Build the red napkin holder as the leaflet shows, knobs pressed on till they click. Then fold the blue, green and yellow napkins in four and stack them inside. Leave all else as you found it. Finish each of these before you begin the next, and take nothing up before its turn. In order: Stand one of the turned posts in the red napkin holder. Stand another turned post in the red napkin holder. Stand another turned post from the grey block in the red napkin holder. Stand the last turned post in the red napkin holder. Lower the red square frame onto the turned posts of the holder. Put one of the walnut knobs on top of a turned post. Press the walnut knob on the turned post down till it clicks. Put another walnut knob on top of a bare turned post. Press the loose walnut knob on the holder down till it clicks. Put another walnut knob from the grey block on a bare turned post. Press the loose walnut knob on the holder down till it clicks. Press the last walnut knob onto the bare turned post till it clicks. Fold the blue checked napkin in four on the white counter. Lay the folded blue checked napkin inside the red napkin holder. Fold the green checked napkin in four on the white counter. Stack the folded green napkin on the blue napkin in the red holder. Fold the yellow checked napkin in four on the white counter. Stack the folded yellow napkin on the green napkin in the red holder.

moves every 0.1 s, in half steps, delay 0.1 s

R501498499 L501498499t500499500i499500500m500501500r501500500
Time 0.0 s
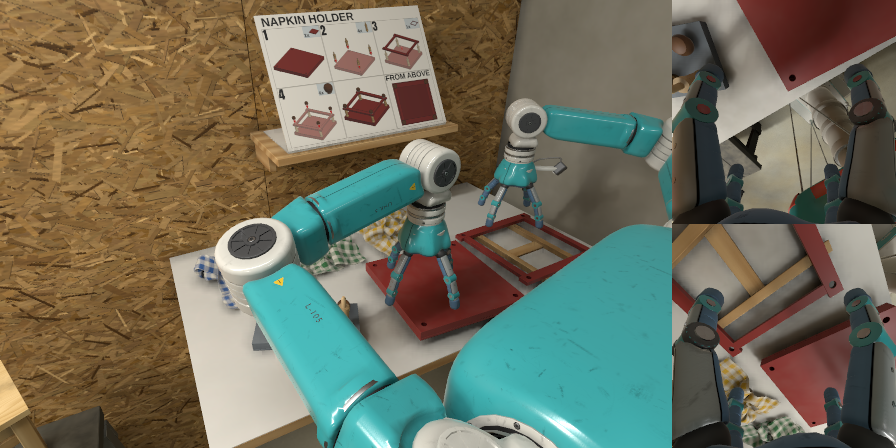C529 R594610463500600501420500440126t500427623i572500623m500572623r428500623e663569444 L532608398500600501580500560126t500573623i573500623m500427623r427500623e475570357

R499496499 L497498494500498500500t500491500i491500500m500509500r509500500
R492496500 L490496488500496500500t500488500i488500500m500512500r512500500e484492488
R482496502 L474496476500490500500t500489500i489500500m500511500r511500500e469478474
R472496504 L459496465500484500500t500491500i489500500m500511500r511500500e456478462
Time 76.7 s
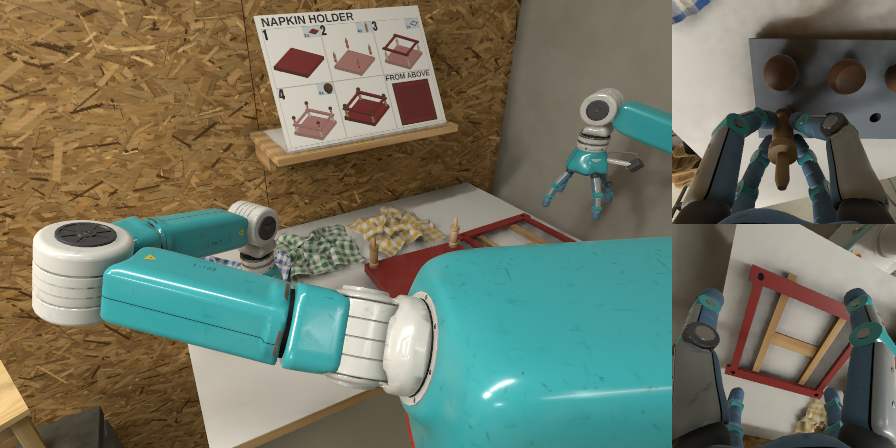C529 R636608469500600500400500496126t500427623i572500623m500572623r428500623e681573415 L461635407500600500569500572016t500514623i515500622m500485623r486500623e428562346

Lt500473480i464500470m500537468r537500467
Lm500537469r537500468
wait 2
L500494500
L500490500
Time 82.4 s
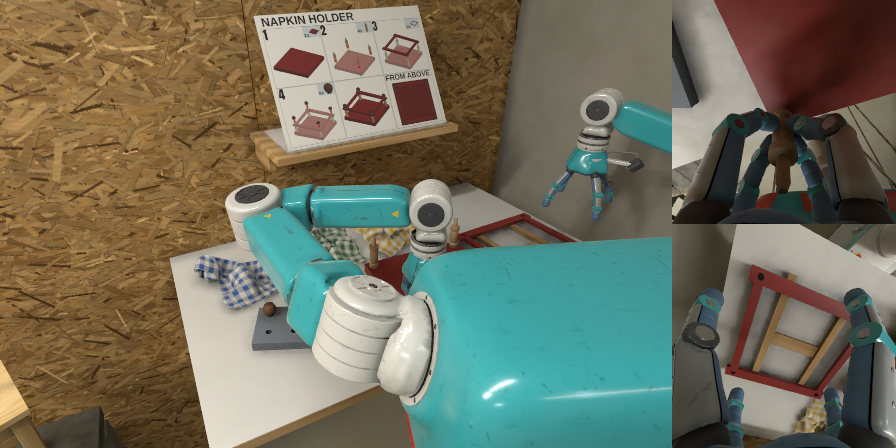C529 R636608469500600500400500496126t500427623i572500623m500572623r428500623e681573415 L536627402501600500569500572014t500513622i515500622m500486622r487500622e463580409

L499494499t500467472i458499454m500543453r543499452
hold
hold
hold
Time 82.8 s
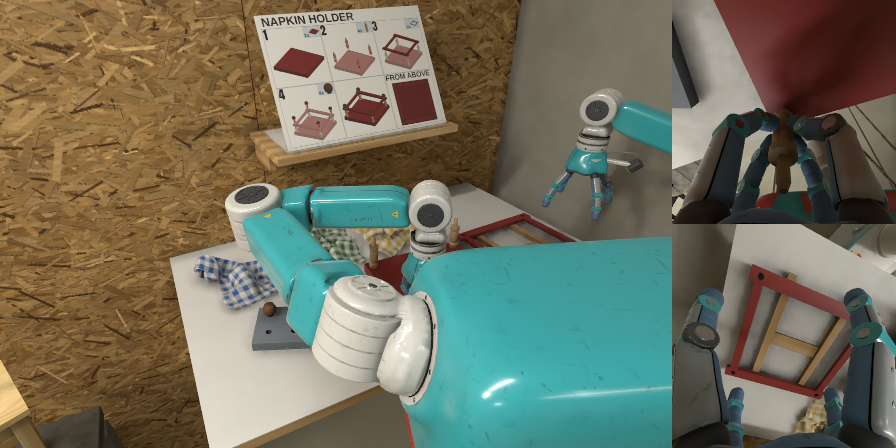C529 R636608469500600500400500496126t500427623i572500623m500572623r428500623e681573415 L536627402501600499569500572014t500513622i514500622m500486622r487500622e463580409

hold
L500496497t500466470i458499451m500544450r544500448
L500502497
L500508497
L500512497t500469475i459499458m499542457r542499455
L500516497t500467472i458499454m499544452r544499450
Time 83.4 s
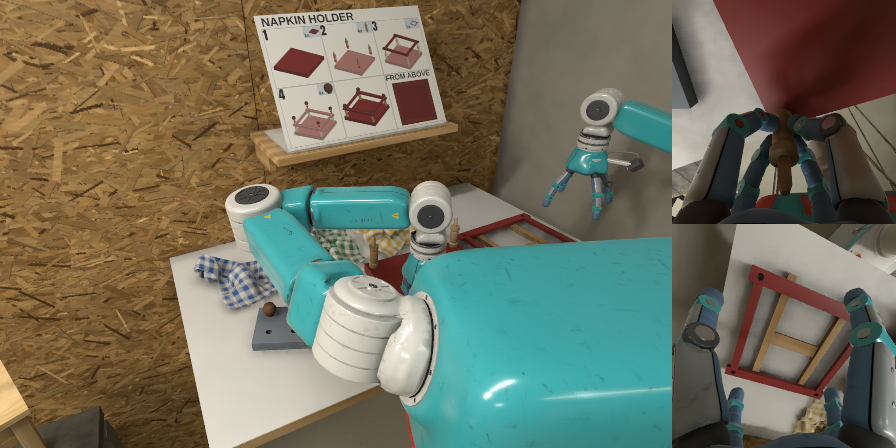C529 R636608469500600500400500496126t500427623i572500623m500572623r428500623e681573415 L536628402501600500569499572014t500513622i514500621m500486622r487500622e463580409

L499516499t500467471i458499453m499544451r544499449
L499514499
L499514499
L500516497
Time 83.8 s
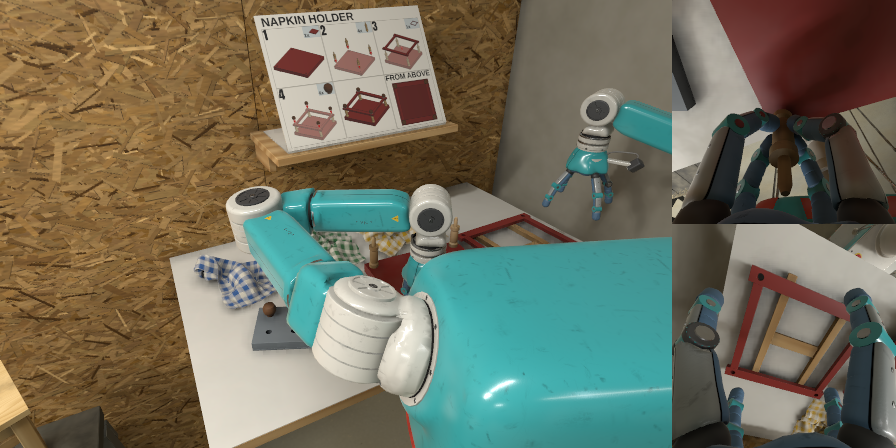C529 R636608469500600500400500496126t500427623i572500623m500572623r428500623e681573415 L536629402501600500569499572014t500513622i514500621m500486622r487500622e463581409

L500516497
L499516499
L499518499t500466469i458500454
L500518497
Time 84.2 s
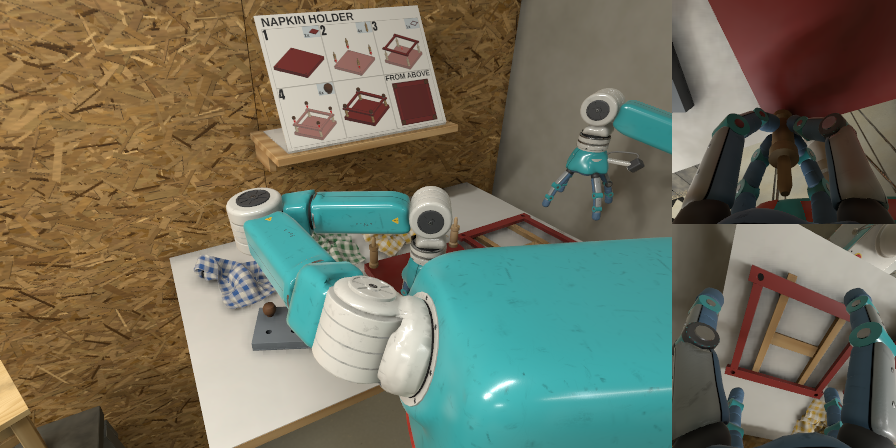C529 R636608469500600500400500496126t500427623i572500623m500572623r428500623e681573415 L536630402501600500569499572013t500513622i514500621m500486622r487500622e463582409

L500518497
L500520497
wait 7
L500516497499500501500
L500512497
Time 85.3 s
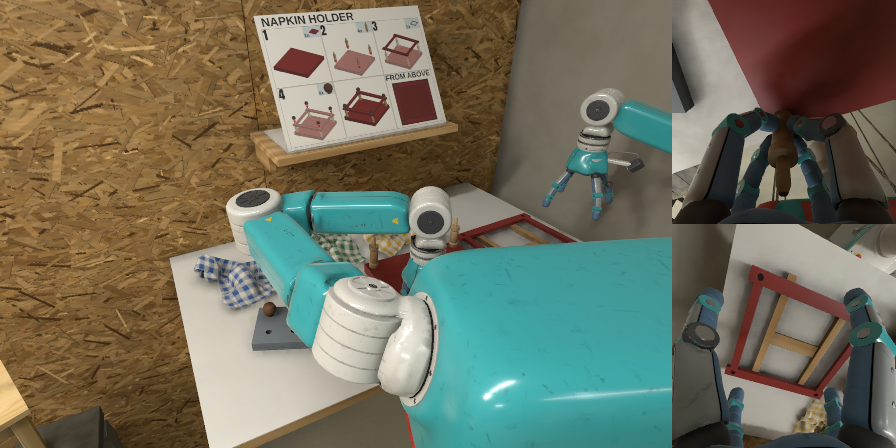C529 R636608469500600500400500496126t500427623i572500623m500572623r428500623e681573415 L536630402501600500569499572013t500513622i514500621m500486622r487500622e463582409

L500508497
L500504497
L500502497
L500500497
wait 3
L500498497
hold
L500496497t500467472i459500458m500543455r543500454
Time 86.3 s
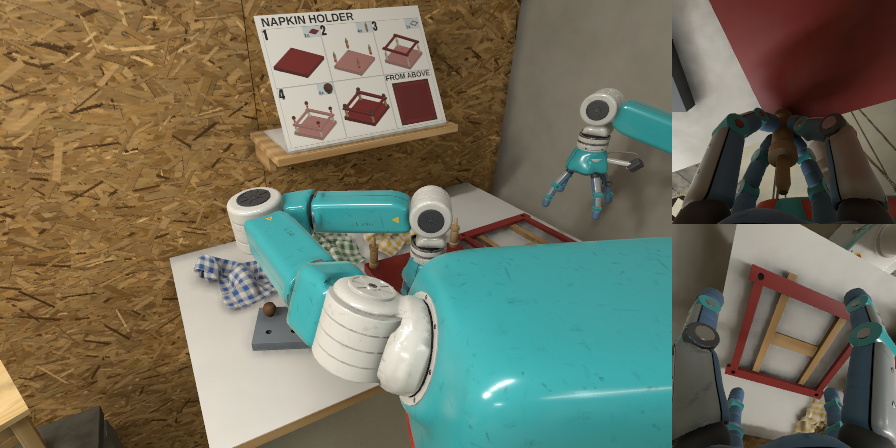C529 R636608469500600500400500496126t500427623i572500623m500572623r428500623e681573415 L536630402501600500569500572014t500513622i515500621m500486622r487500622e464582409

Lt500471478i463500467m500539464r539500463
Lt500472479i464500469m500538466r538500465
Lm500538467
hold
Lr538500466
Lt500473480i465500471m500537469r537500468
hold
L500496497
L500494497
Lt500472478i463500468m500538466r539500464
Lt500469475i460500462m500541460r541500458
Lt500467470i458500456m500543453r543500451
Lt500466468i457500453m500544450r544500448
hold
Lr544500449
L500498497
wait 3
Lt500469475i460500462m500541460r541500458
Lt500485492i479500488m500522487r522500487
Lt500501500i500500501m500500501r500500501
Lt500502500i501500500m500499500r499500500
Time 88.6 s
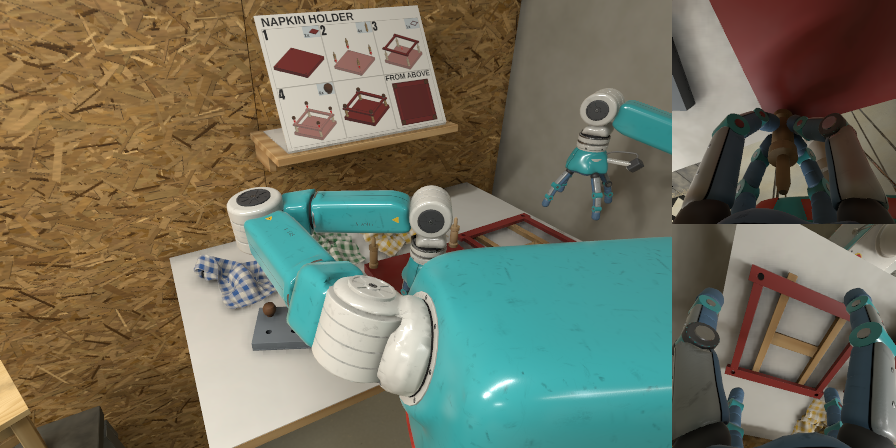C529 R636608469500600500400500496126t500427623i572500623m500572623r428500623e681573415 L536630402501600499569500572015t500514622i515500622m500485623r487500623e464581409

Lt500503499i502500499m500498499r498500499
Lt500503499i503500499m500497499r497500499
Lt500511500i511500500m500489500r487500499
Lt500514501i517500501m500484500r482500500
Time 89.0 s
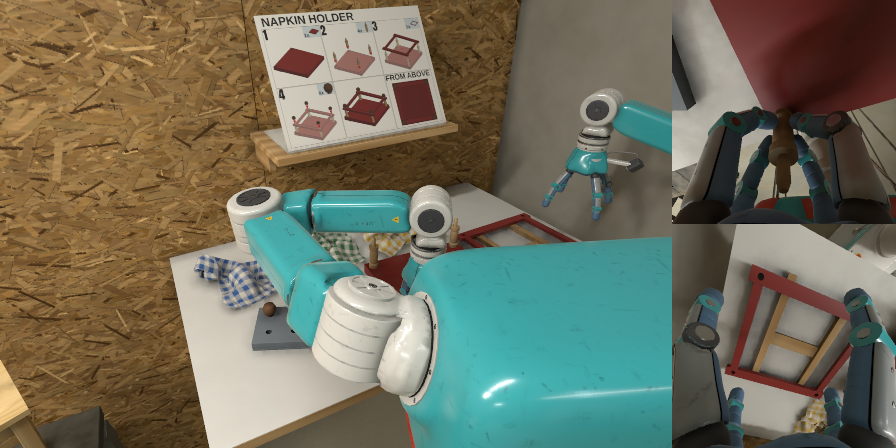C529 R636608469500600500400500496126t500427623i572500623m500572623r428500623e681573415 L536630402501600499569500572021t500517622i518500622m500483622r484500623e464581409

Lt500512501i512500501m500487500r486500500
hold
Lm500497500
Lt500501500
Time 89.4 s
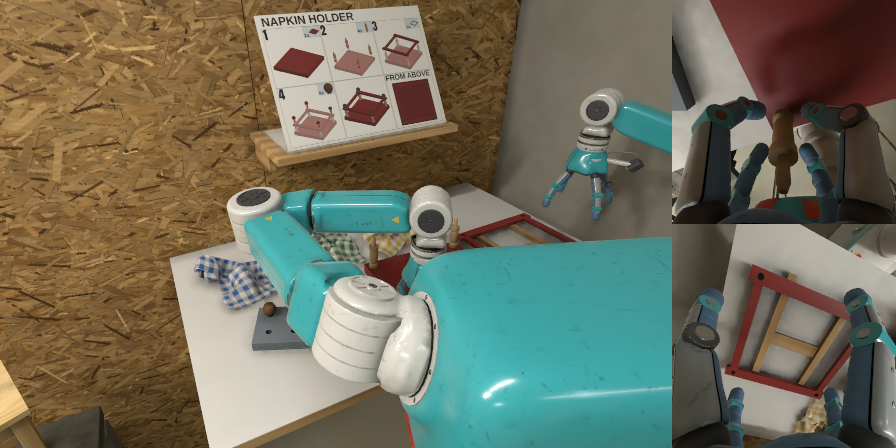C529 R636608469500600500400500496126t500427623i572500623m500572623r428500623e681573415 L536630402501600499569500572048t500530623i531500623m500469623r469500623e464582409

hold
hold
L500488500
L500478500
L500464500
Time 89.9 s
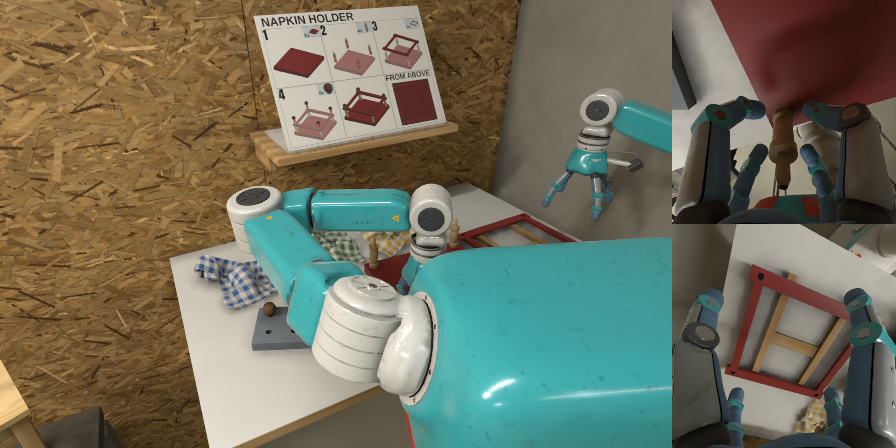C529 R636608469500600500400500496126t500427623i572500623m500572623r428500623e681573415 L536628402501600499569500572049t500531623i531500623m500468623r468500623e464581409

L500452497
L501442499
L501436501
L504436504501504501500
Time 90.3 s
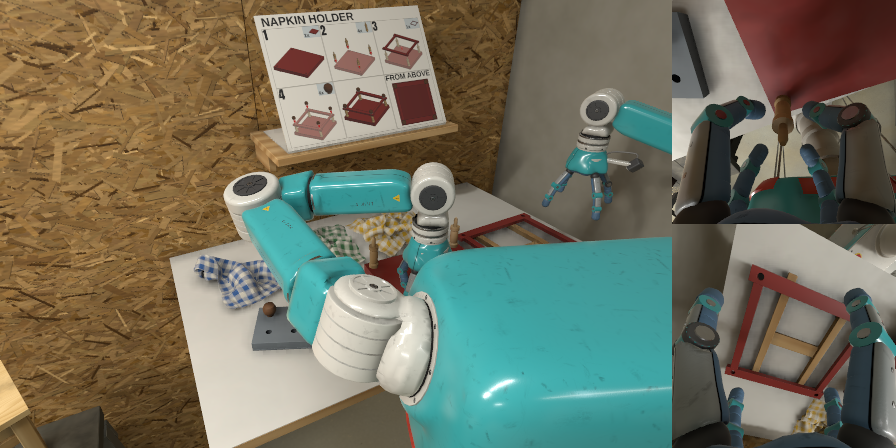C529 R636608469500600500400500496126t500427623i572500623m500572623r428500623e681573415 L536618402501600500569500572049t500531623i531500623m500468623r468500623e464575409

L513444509501508501500
L524460522500514500500
L535474533500520500500
L546486542500528500500
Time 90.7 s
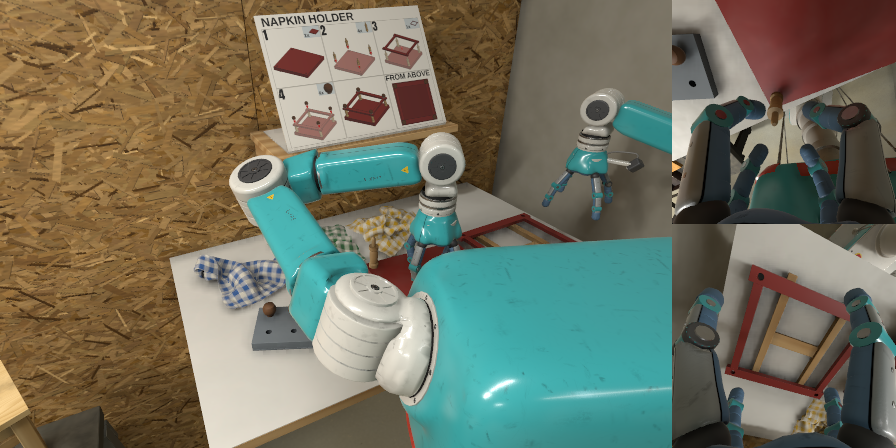C529 R636608469500600500400500496126t500427623i572500623m500572623r428500623e681573415 L540608406500600500575500566049t500531623i531500623m500468623r468500623e468569410

L553494549500532500500e549492521
L556498552500532500500e550480516
L556498552501534499500e553488516
L555498553501534499500
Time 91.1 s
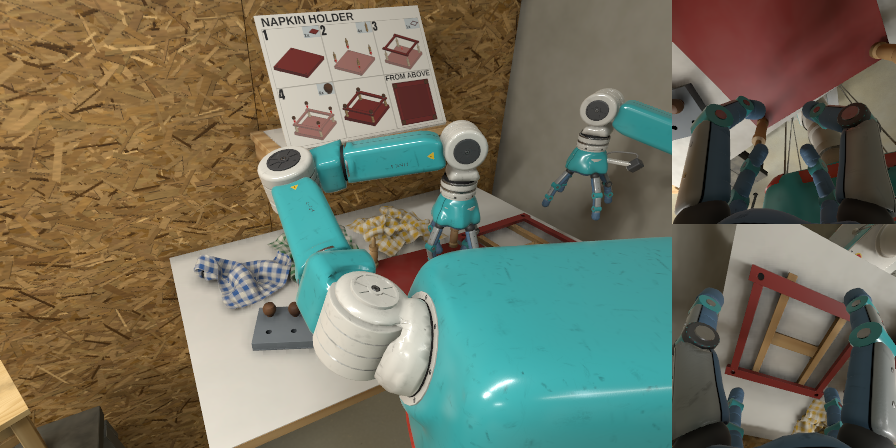C529 R636608469500600500400500496126t500427623i572500623m500572623r428500623e681573415 L551607417500600499588500547049t500531623i531500623m500468623r468500623e478566414

L555500553501534499500
L556500552501534499500
L556498552501534499500
L556496552501534499500
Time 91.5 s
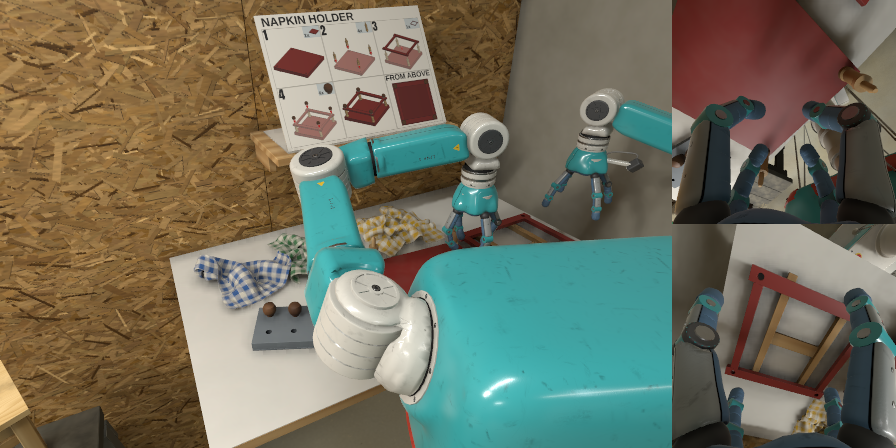C529 R636608469500600500400500496126t500427623i572500623m500572623r428500623e681573415 L563607428500600499597500523049t500531623i531500623m500468623r468500623e491567418

L556498552500534500500
L556498552501532501500
L556498552501532499500
L555498553501534499500
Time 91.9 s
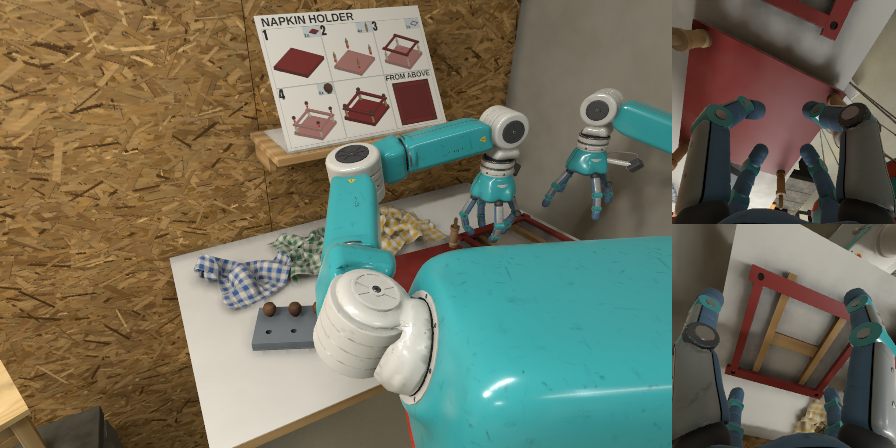C529 R636608469500600500400500496126t500427623i572500623m500572623r428500623e681573415 L577607442500600499600500495049t500531623i531500623m500468623r468500623e510567419

L555498553501534499500
L550496546501530499500
L541496538501526499500
L529496527501518499500
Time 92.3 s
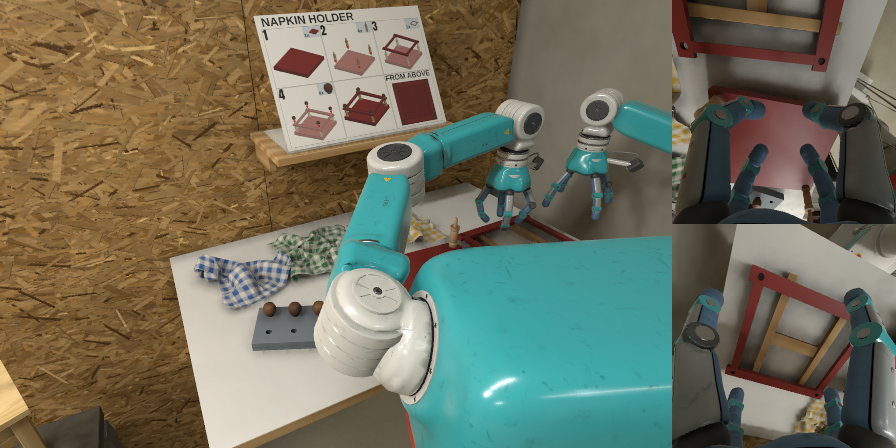C529 R636608469500600500400500496126t500427623i572500623m500572623r428500623e681573415 L588607452500600499596500473049t500531623i531500623m500468623r468500623e527566415

L518498516501510499500
L507498507503506500500
L501498501501502501500
hold
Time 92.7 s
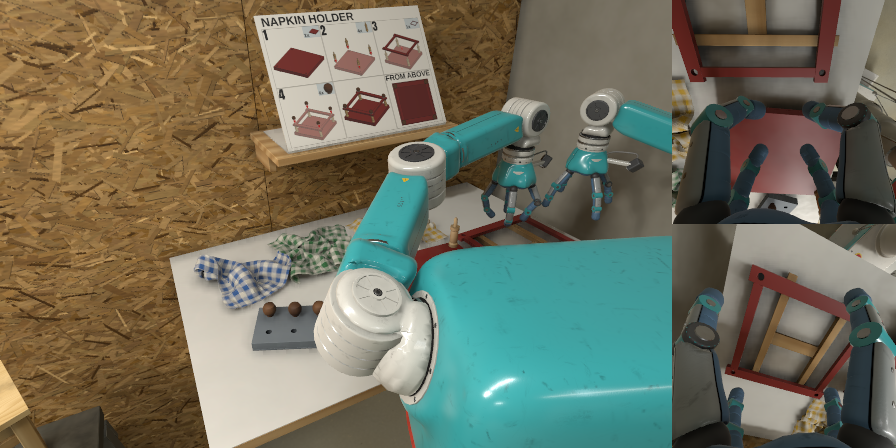C529 R636608469500600500400500496126t500427623i572500623m500572623r428500623e681573415 L590607455500600500595500467049t500531623i531500623m500468623r468500623e532566414

hold
B501500500
B510500500
B523500500
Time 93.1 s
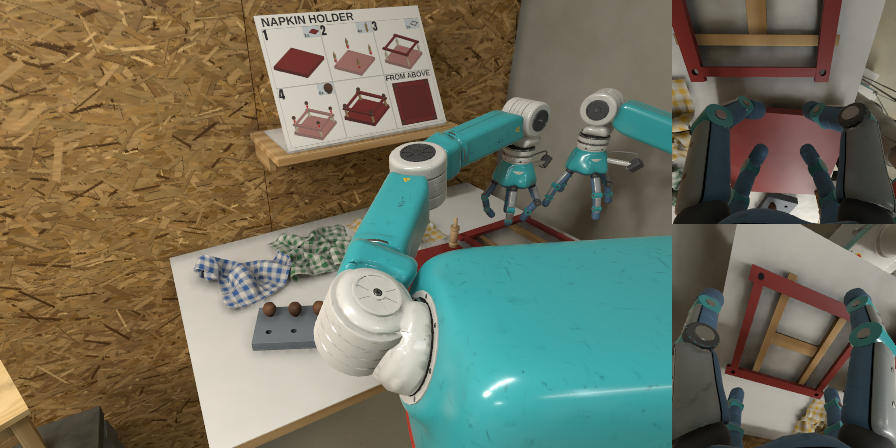C529 R636608470500600500400500496126t500427623i572500623m500572623r428500623e680573417 L590606455500600500595500468049t500531623i531500623m500468623r468500623e532566415

B533500500
B534500500
B525500500
hold
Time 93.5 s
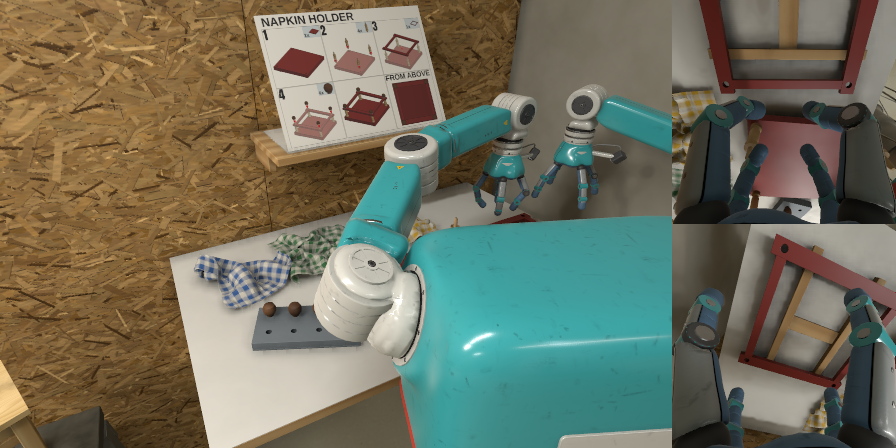C529 R635609484500600499400500496126t500427623i572500623m500572623r428500623e680573430 L590608470500600499595500468049t500531623i531500623m500468623r468500623e531566428

L501492490
hold
hold
hold
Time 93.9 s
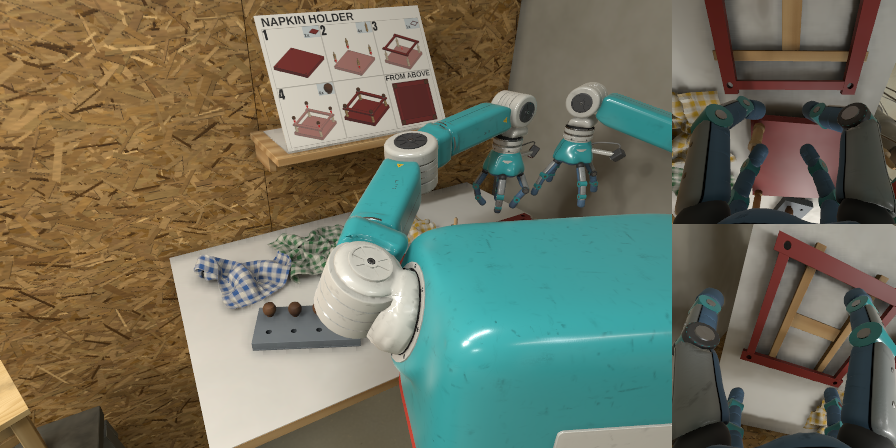C529 R635608484500600500400500496126t500427623i572500623m500572623r428500623e680573430 L590607470500600500595500468049t500531623i531500623m500468623r468500623e531566429

hold
hold
hold
hold
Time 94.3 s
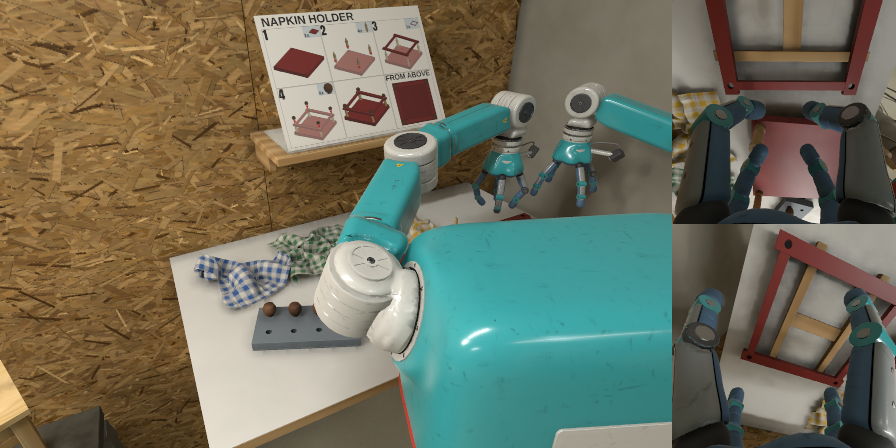C529 R635608484500600500400500496126t500427623i572500623m500572623r428500623e680573430 L590607470500600500595500468049t500531623i531500623m500468623r468500623e531566429

hold
R500498497500496500500t500506500i494500500m500494500r506500500 L500498497
R501502499500492500500t500512500i488500500m500488500r512500500e501492499 L500502497e499502501
R501508501500486500500e504490496 L500508497
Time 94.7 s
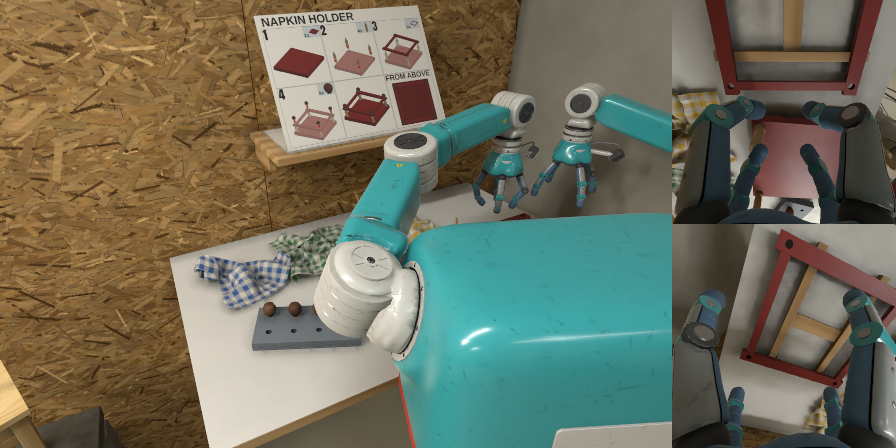C529 R635609484500600499400500493121t500433624i567500624m500567624r433500624e680573430 L590607470500600500595500468049t500531623i531500623m500468623r468500623e531566429

R503510503500480500500t500510499i490500499m500490499r510500499e503494497 L501512496
R503512503500474500500t500507500i490500500m500490500r510500500 L501514496
R504514504500470500500t500506500i489500500m500489500r511500500 L501516496
R503518503500468500500t500505500i488500500m500488500r512500500 L501518496
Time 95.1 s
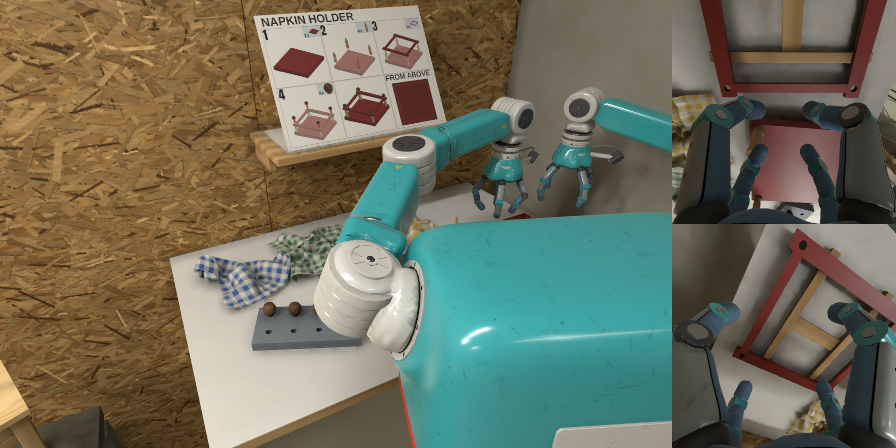C529 R636612485500600499403500475097t500444623i554500623m500554623r446500623e680573430 L590611469500600500595500468049t500531623i531500623m500468623r468500623e530568429

R503518503501468501500t500506500i489500500m500489500r511500500 L501518496
R504516504501468501500t500507500i489500500m500489500r511500500 L501518496
R504516504501468499500t500508500i488500500m500488500r512500500 L501518493
R504516504501468499500t500508500i488500500m500488500r512500500 L503518494
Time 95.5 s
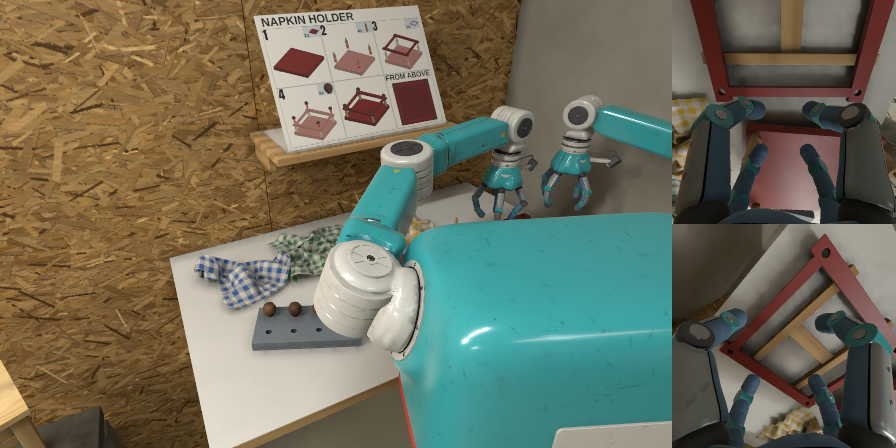C529 R637616486500600500412500452077t500451623i542500623m500542623r458500623e681575430 L590616469500600500595500468049t500531623i531500623m500468623r468500623e529571430

R503516503500470500500t500508500i493500500m500493500r507500500 L501518496
R504516504500470500500t500510500i495500500m500495500r505500500 L501518496
R504516504500468500500t500512500i496500500m500496500r504500500 L501518496
R504516504500468500500t500505499i490500498m500490498r510500498 L501518496
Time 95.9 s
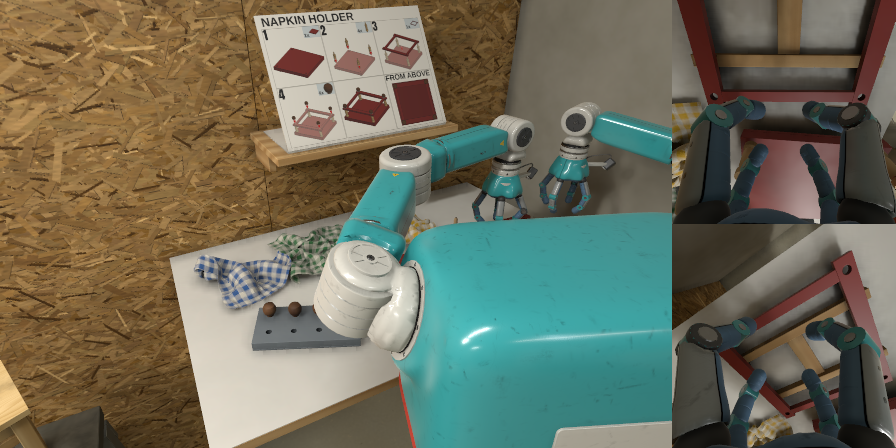C529 R638621488500600500426500432058t500463623i534500623m500534623r466500623e680577430 L590620468500600500595500468049t500531623i531500623m500468623r468500623e529573431

R504516504501468501500t500518494i471500488m500471488r529500488 L501518496
R502518504501470501500t500504499i495500499m500495499r505500499 L501518496
R502516504500470500500t500501501i507500502m500507502r493500502 L501518493
R503516503500468500500 L501516493
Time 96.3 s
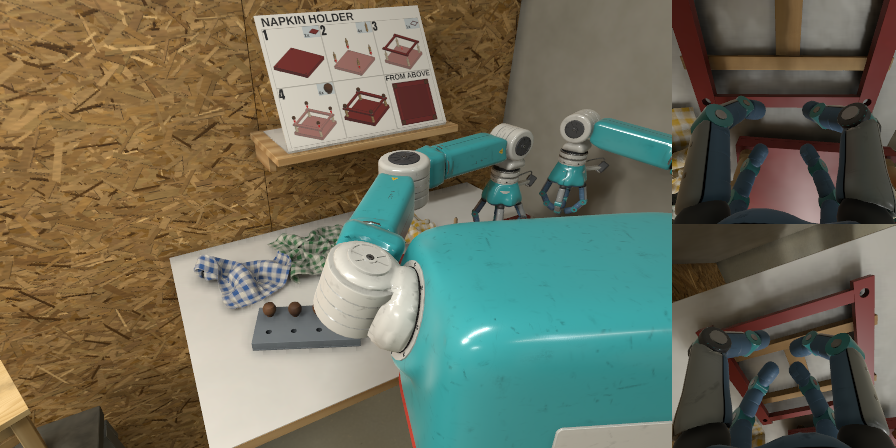C529 R638625489500600500444499417036t500472621i521500621m500521621r479500621e680580430 L591625467500600500595500468049t500531623i531500623m500468623r468500623e528576431

R504516504501470499500 L501516496
R504514504501472499500 L501516496
R503512503500476500500 L501514496
R501508501501484501500 L500508497
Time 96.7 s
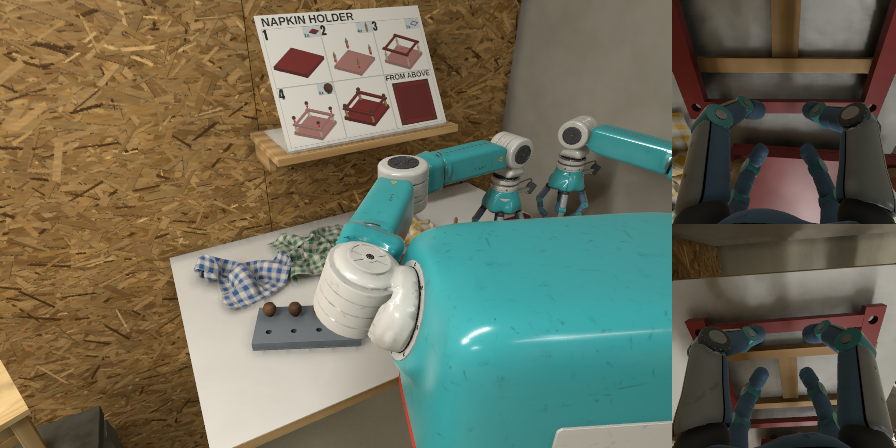C529 R639628490500600500461500408049t500469623i531500623m500531623r469500623e680581431 L591628467500600500595500468049t500531623i531500623m500468623r468500623e528577431

R501502499501490501500 L501502499
R501498499 L501500499
hold
hold
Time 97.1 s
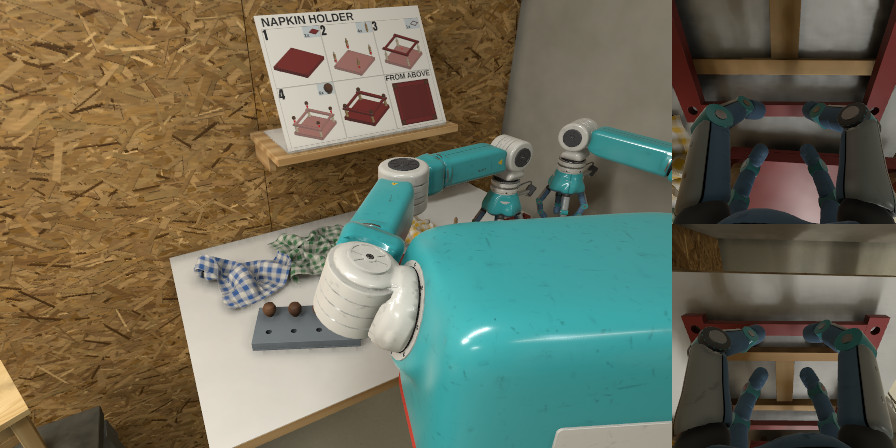C529 R639630490500600500467500406050t500469623i532500623m500532623r468500623e680582430 L591630467500600500595500468049t500531623i531500623m500468623r468500623e528578431

hold
R500502497 L499502499
R501510499e501500499 L497508497
R501520499e501506499 L497518497
R501528499e501514499 L496526496
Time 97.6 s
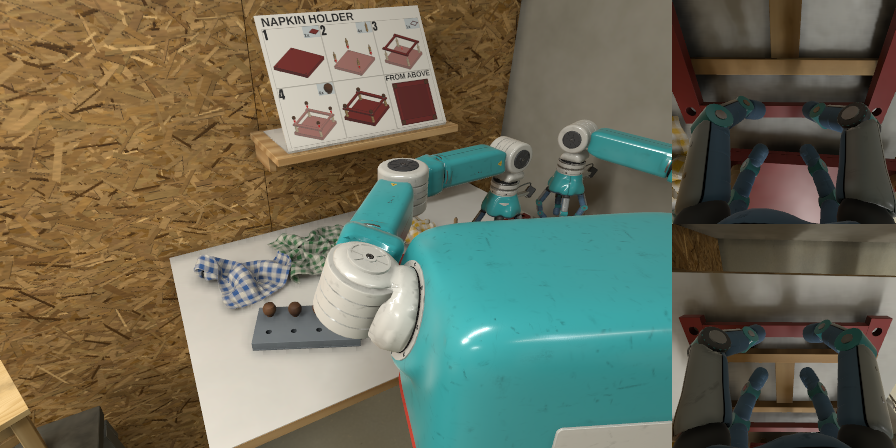C529 R639632490500600500467500406050t500469623i532500623m500532623r468500623e680582430 L591631467500600500595500468049t500531623i531500623m500468623r468500623e528579431

R503534497499498499500e500516500 L496530496
R501532499 L497530497
R500528497 L500530497
R500526497 L501524499
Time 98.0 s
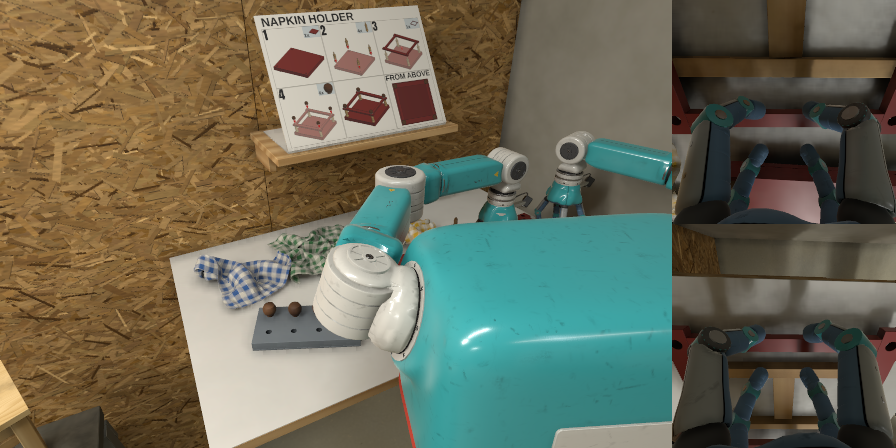C529 R640639490500600500468500405050t500469623i532500623m500532623r468500623e680586430 L590639467500600500595500468049t500531623i531500623m500468623r468500623e527584431

R500518497 L500518497
R500510500 L499510499
hold
R500498497 L501498499
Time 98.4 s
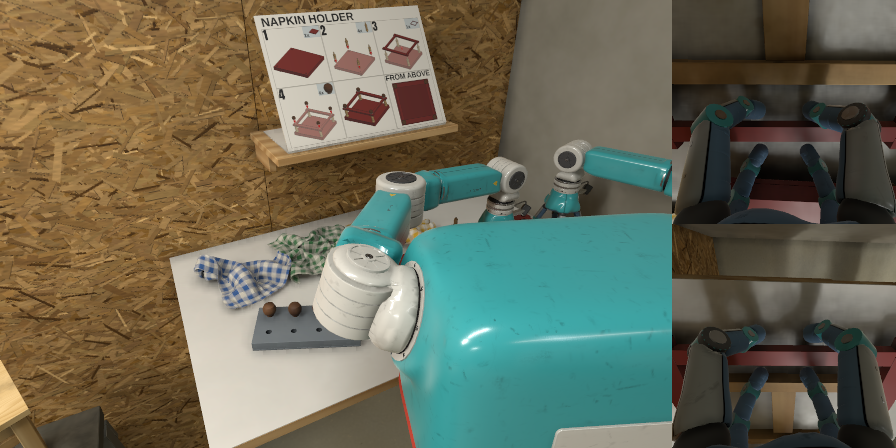C529 R640643490500600500468500405050t500469623i532500623m500532623r468500623e680588430 L590642467500600500595500468049t500531623i531500623m500468623r468500623e527585431

hold
hold
Rt500504500i495500500m500495500r505500500 Lt500497500i496500500m500503500r503500500
Rt500505500 Lt500496500m500504500r504500500
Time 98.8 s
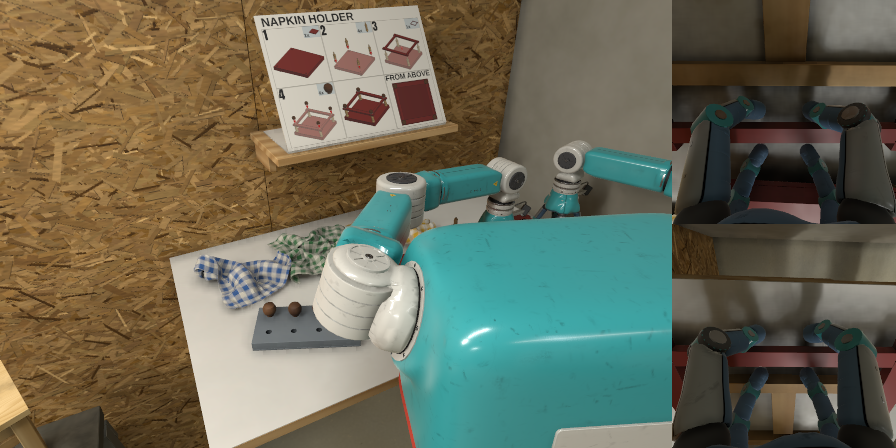C529 R640643490500600500468500405050t500469623i532500623m500532623r468500623e680588430 L590643467500600500595500468049t500531623i531500623m500468623r468500623e527585431

Rt500505500i495500500m500495500r505500500 Lt500496500i496500500
Rt500505500i494500500m500494500r506500500 Lt500496500i496500500m500504500r504500500
Rt500505500i495500500m500495500r505500500 Lt500496500i496500500m500504500r504500500
Rt500505500i495500500m500495500r505500500 Lt500496500i496500500r504500500
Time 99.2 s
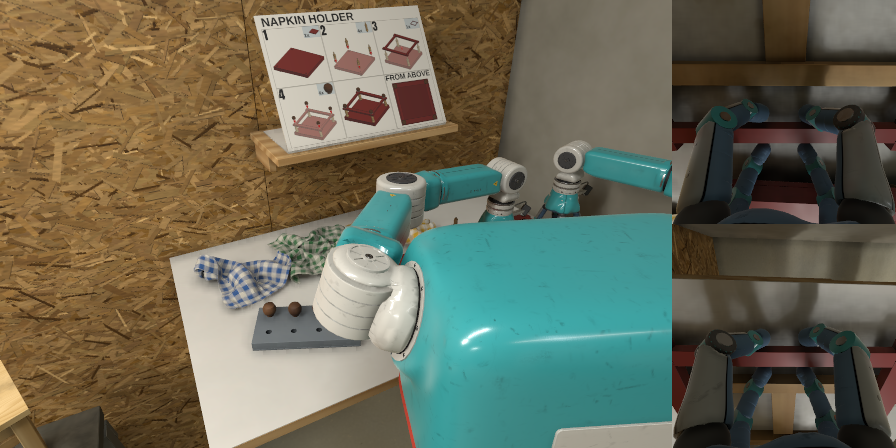C529 R640643490500600500468500405038t500475623i526500623m500526623r474500623e680588430 L590643467500600500595500468040t500526623i527500623m500473623r472500623e527585431

Rt500505500i494500500m500494500r506500500 Lt500496500i496500500m500504500r504500500
Rt500505500i494500500m500494500r506500500 Lt500496500i496500500r504500500
Rt500505500i494500500m500494500r506500500 Lt500496500i496500500m500504500r504500500
Rt500505500i494500500m500494500r506500500 Lt500496500i496500500r504500500
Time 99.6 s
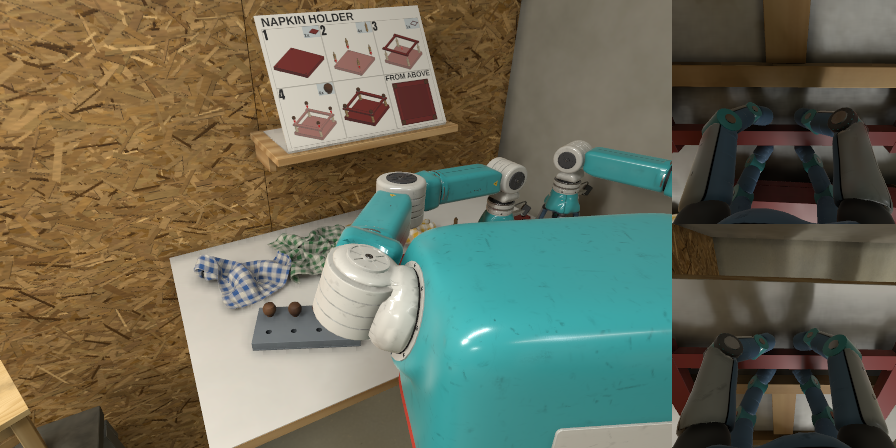C529 R640643490500600500468500405026t500481623i519500624m500520624r481500624e680588430 L590642467500600500595500468031t500521623i522500623m500477623r477500623e527585431

Rt500501499i498500499m500497499r502500499 Lt500496500i495500500m500504500r504500500
Rt500510495i486500492m500484492r515500492 Lt500501500i495500500r504500500
Rt500518489i474500483m500472482r527500482 Li501500500m500504501r504500501
R501498499t500524485i467500476m500466475r534500475 Li501500500m500504501r500500501
Rt500522486i469500478r532500477 Lm500504500r499500500
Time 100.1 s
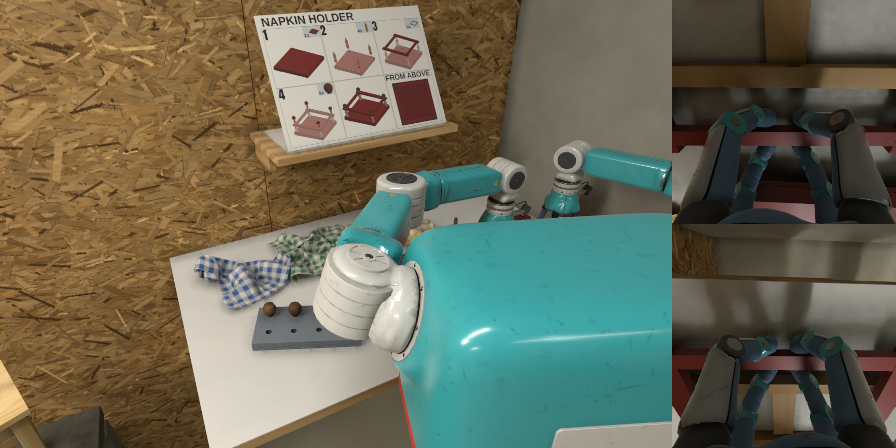C529 R640643490500600500468500405020t500484622i516500622m500517622r484500622e680588430 L590642467500600500595500468026t500521623i521500624m500482624r481500624e527585431

Ri470500479m500468477r531500478 Lm500506499
Lt500495498i491500496m500508496r509500496
Lt500486494i478500489m500520489r522500489
Lt500478487i468500479m500530478r532500479
Lt500478486i467500477m500532476r531500478
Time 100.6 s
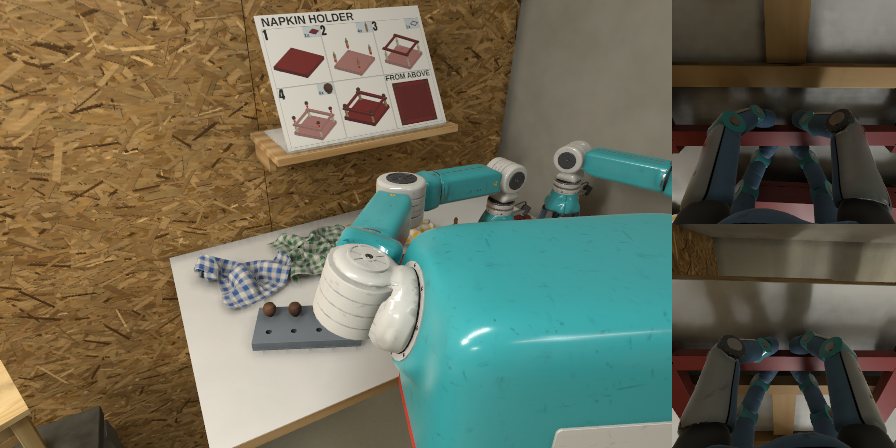C529 R640643490500600500468500405019t500484622i516500622m500517622r484500622e680588430 L590643467500600500595500468020t500519622i519500623m500485622r484500622e527585431

Lt500479487m500530477r529500479
Lt500489494i481500487m500519486r520500486
Lm500519487
Lt500512507i510500507m500489507r490500507
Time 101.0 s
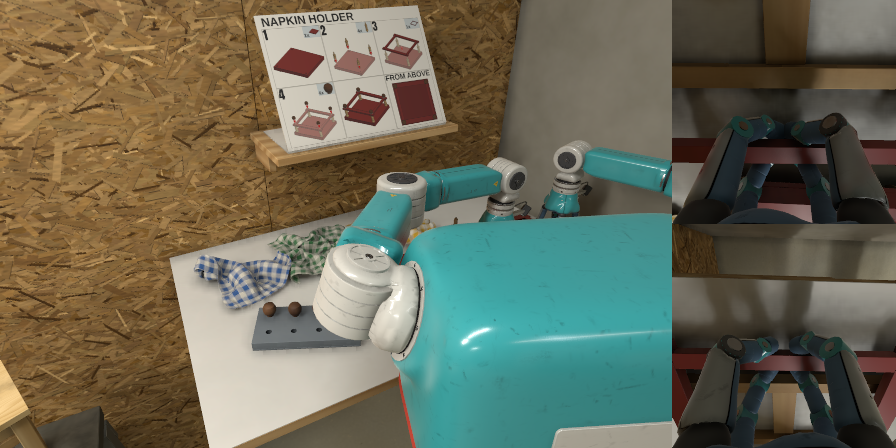C529 R639643490500600499468499405019t500484622i516500622m500517622r484500622e680588430 L591643467500600500595500468000t500508617i506500617m500495616r494500617e527586431

Li505500506m500494507r495500506
Lt500511505i504500505m500496505r496500505
Li503500502m500501502r501500502
R500496497500500500500 Li502500500m500504500r504500500
